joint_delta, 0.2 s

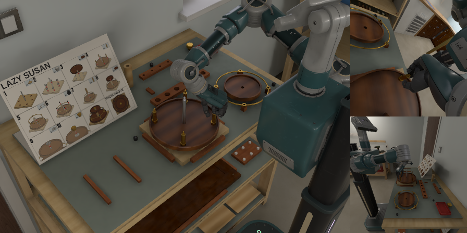R joints 106 8 -110 103 -52 97 42, 342 23 110, -1 0 -100, -71 -71 1, 16, tips 14 25 125, 15 69 126, 7 43 71, -10 41 64, -22 40 58. Torso joints 648. Base. Camera -291 785 1066, 53 -48 -70, -68 -74 0

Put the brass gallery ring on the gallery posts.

R520505518502521518503501t500500500i500500500m500500502r500499502l500500500
